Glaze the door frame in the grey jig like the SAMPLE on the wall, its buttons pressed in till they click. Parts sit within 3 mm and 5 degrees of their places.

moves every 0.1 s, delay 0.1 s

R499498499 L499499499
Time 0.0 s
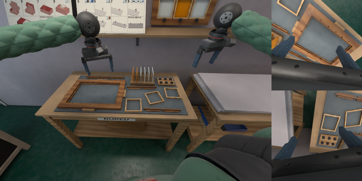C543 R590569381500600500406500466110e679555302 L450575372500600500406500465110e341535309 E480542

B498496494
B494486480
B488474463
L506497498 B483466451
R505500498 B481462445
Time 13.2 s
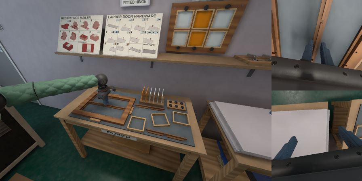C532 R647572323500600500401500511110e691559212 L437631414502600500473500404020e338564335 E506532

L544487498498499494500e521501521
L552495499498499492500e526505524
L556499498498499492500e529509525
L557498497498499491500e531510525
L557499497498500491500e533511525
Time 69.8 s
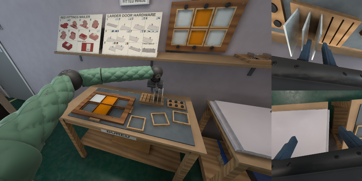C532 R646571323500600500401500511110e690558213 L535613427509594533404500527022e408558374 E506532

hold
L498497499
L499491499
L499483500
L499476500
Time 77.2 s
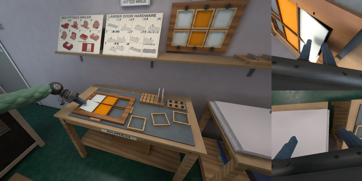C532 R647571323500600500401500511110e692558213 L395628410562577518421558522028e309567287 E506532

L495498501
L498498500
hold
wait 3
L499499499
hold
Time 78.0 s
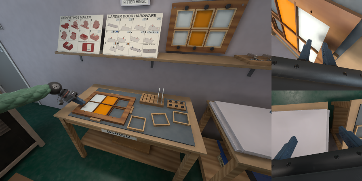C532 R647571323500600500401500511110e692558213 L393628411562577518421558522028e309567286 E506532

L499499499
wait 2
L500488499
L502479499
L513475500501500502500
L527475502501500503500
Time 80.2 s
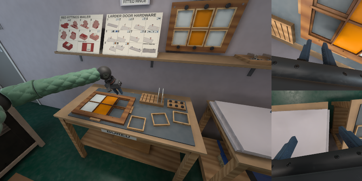C532 R647571323500600500401500511110e691558213 L469610418534591526407527526028e343567339 E506532

L549491505502500506500e547491538
L551492505502500506500
L550492505502500506500
L551492505502500506500
L551492504502500506500e556489530
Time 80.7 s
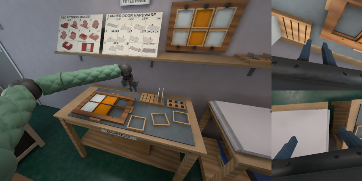C532 R646571323500600500401500511110e691558213 L496606421523593529405516527028e366562357 E506532

L549492504503500506500
L550491504503500506500
L550493503502500506500
L550496501502500505500e558493518
L544500497501500503500e550496513
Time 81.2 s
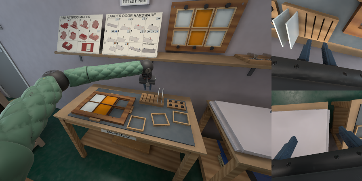C532 R646571323500600500401500511110e691558213 L523603424512594532404503527028e395557371 E506532

L538502494e542500510
L527503493
L517502494501500500500
L508501496
hold
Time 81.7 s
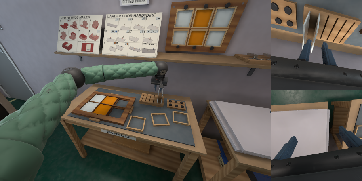C532 R646571323500600500401500511110e690558213 L541605422509594533404500527028e413556375 E506532

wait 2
L499498500
hold
L498498500
L498498500
L498498500
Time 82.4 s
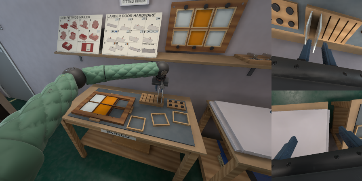C532 R646571323500600500401500511110e690558213 L542605422509594533404500527028e414556375 E506532

hold
hold
L501509503
L502519506
L502520507
L501514505
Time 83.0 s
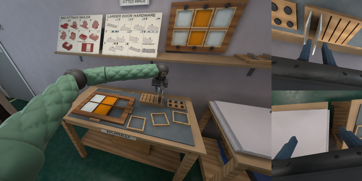C532 R646571323500600500401500511110e690558213 L542609423509594533404500527028e414558375 E506532

L500507502500500500500
hold
L499498499
hold
hold
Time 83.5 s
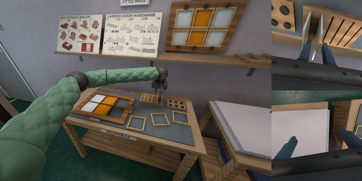C532 R646571323500600500401500511110e690558213 L543614425509594533404500527028e415561375 E506532

hold
L499498499500500500472
hold
hold
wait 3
L499494499
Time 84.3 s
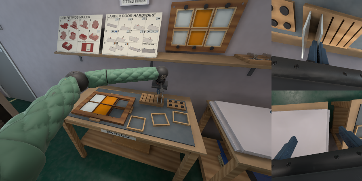C532 R646571323500600500401500511110e690558213 L543614425509594533404500527003e415561375 E506532

L499487499
L499480500e505490501
L499475499
L491475498500500498500
L478480497500498495500
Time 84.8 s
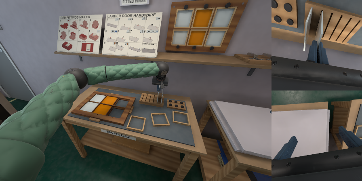C532 R646571323500600500401500511110e690558213 L543605424509594533404500527003e415557375 E506532

L463488496499496492500
L455497494499496490500e452514488
L450502494499495489500e446515484
L450503494498495489500e447516481
L449504494498495489500e445519477
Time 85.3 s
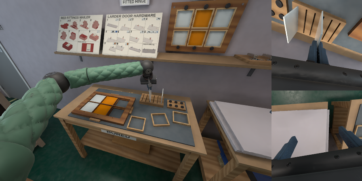C532 R646571323500600500401500511110e691558213 L522602422522592533403516520003e392559370 E506532

L450501493498495489500e447518474
L448504493498495489500e448519471
L448503494499495489500e448514468
L451503494499495489500
L449503494498495489500
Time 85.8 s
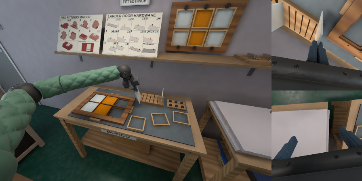C532 R646571323500600500401500511110e691558213 L495605420537587533407536510003e362567354 E506532

L449503494498495489500
L449503495499495489500e456508459
L452504495499495489500
L458506495499496491500
L470511496499497494500
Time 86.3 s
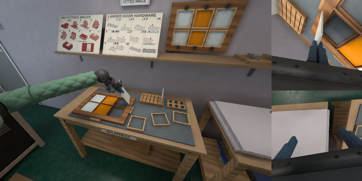C532 R646571323500600500401500511110e691558213 L470607417550579535416554501003e337572333 E506532

L484513498499498496500
L495510499
L498505499
hold
hold
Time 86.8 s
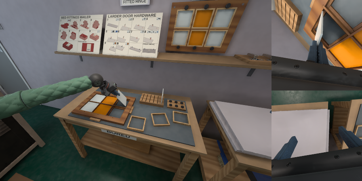C532 R647571323500600500401500511110e691558213 L463612416553577535418557498003e331575325 E506532

hold
hold
hold
L500499499
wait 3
L499504499500501500500
L500508500501503500500
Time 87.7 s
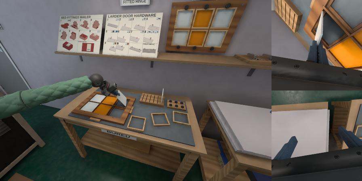C532 R647571323500600500401500511110e691558213 L464612416553577535418557498003e331575325 E506532

L504508502501509500500
L507506504500515500500
L510504505499519500500
L511502504500518499500e515505516
L506500502500511499500
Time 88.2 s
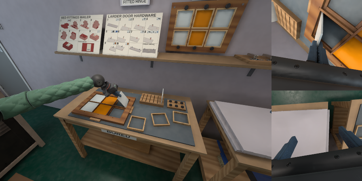C532 R647571323500600500401500511110e691558213 L467616418559577524419557514003e334578328 E506532

hold
hold
L501500499500500500525
L501500499
hold
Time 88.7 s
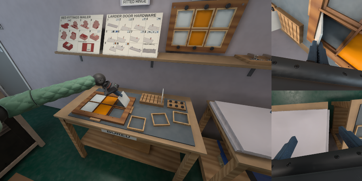C532 R647571323500600500401500511110e691558213 L468616419561577518421557522003e336578330 E506532

hold
L498499499
L491502501
L485506503
L482510504
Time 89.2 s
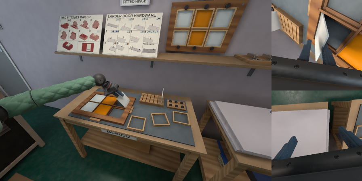C532 R646571323500600500401500511110e691558213 L467617419561577518421558522028e335578330 E506532

L483513504
L486514503
L491515502
L495514501
L497511500
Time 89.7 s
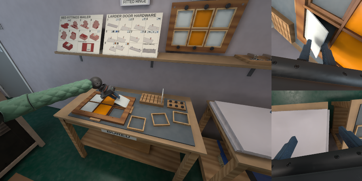C532 R647571323500600500401500511110e691558213 L460625421561577518421558522028e333581326 E506532

L496506500
L494502500
L492499501
L491498502e499496500
Le501497502
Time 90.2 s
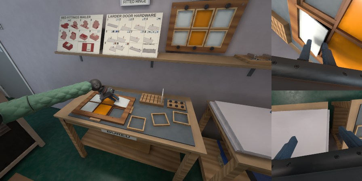C532 R647571323500600500401500511110e691558213 L457629422561577518421558522028e332581325 E506532

hold
hold
hold
L499489499
L501479499
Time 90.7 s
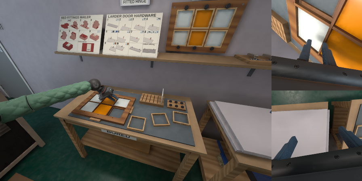C532 R647571323500600500401500511110e691558213 L456628422561577518421558522028e332581325 E506532

L512473499501500503500
L525473499502500505500
L539479500502500508500
L546485500503500510500e535491539
L550488500503500510500e538489540
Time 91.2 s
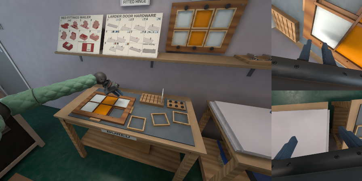C532 R647571323500600500401500511110e691558213 L469617422554582520417550523028e338577332 E506532

L549488500503500510500
L550489500503500511500
L549489500503500511500
L549488500503500510500e550486536
L550487499504500510500
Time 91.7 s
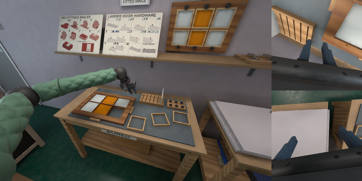C532 R646571323500600500401500511110e691558213 L496611423537589524409531526028e359571352 E506532

L549487499504500511500
L550488499503500511500
L550488500503500510500e561483527
L549488500503500510500e561482523
L549489498503500509500e563484520
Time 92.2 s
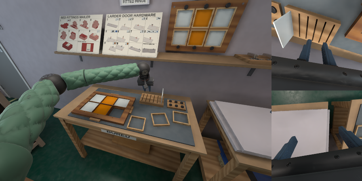C532 R646571323500600500401500511110e691558213 L522606423520593530404512527028e388562368 E506532

L549492496503500508500e563487517
L545498494502500506500e555494512
L539500492e547499509
L527502493
L517502494501500500500
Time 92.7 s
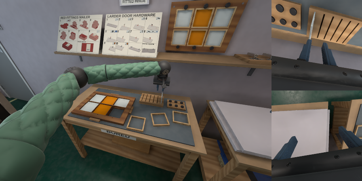C532 R646571323500600500401500511110e690558213 L546604420509594532404500527028e415555375 E506532

L508501497
hold
hold
hold
L500509502
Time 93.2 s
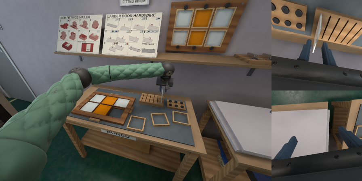C532 R646571323500600500401500511110e690558213 L549605419509594533404500527028e420556376 E506532

L501519506
L502521507
L502514505
L500506502
hold
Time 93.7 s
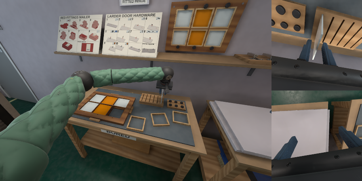C532 R646571323500600500401500511110e690558213 L551614422509594533404500527028e422560376 E506532

hold
L499498499
L499499499499499500472
hold
L500498499500500500500
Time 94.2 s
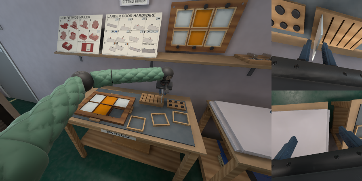C532 R646571323500600500401500511110e690558213 L550614422509594532404500527027e422561376 E506532

hold
hold
hold
L499497500
L499491500e503496500
Re500499503 L499483499501501500500e504491501
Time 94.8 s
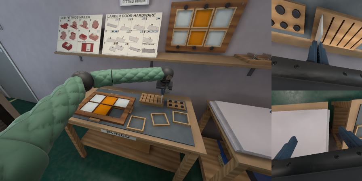C532 R646571323500600500401500511110e690558213 L551614422509594532404500527003e422561376 E506532

L499476499e505488501
L496475498
L486475495500499497500
L472483489499497495500
L460493485499496493500
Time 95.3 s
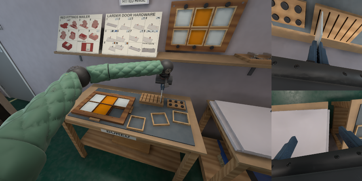C532 R645571323500600500401500511110e690558213 L546602421511594533404502527003e419554376 E506532

L455499483499496492500e448514489
Re500496502 L452503482498496491500e445514486
L452502482498496491500e446515483
L452504482498496491500e446518480
L452501483499496491500e447515477
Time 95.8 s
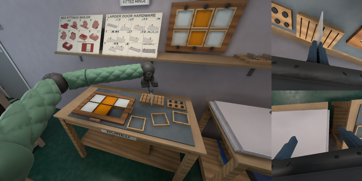C532 R646572323500600500401500511110e691558213 L523603412523592532403518519003e391561369 E506532

L453503482499496492500e449514475
L452502482499496492500e448513471
L451502482498496491500e447511467
L452502483498496491500
L452503482499496491500
